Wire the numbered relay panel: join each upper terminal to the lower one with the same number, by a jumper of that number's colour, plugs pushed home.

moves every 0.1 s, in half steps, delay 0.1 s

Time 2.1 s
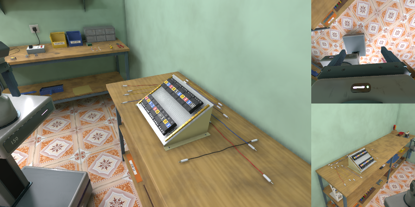C533 R403567341500600500489500401110e335488397

B567496440
B567496442
B563496443
B556497451
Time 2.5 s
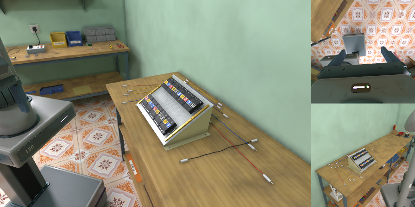C533 R418567323500600500472500404110e360488390

B546498461
B533499472
R499498503 B519499483
hold
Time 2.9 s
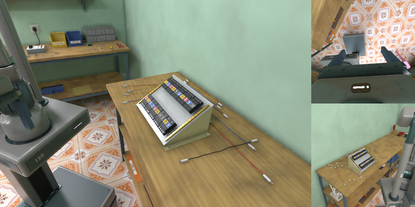C533 R427567310500600500462500407110e377488382

hold
hold
hold
hold
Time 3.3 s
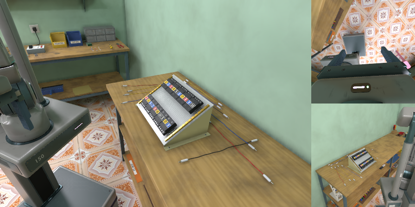C533 R427567310500600500462500408110e379488381

hold
hold
B502500505
B505500514
B510500528
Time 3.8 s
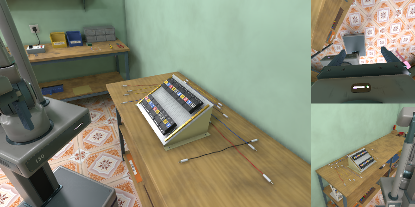C533 R427567310500600500462500408110e379488381

R503500501 B514501541
B518501552
B521501561
B525502569
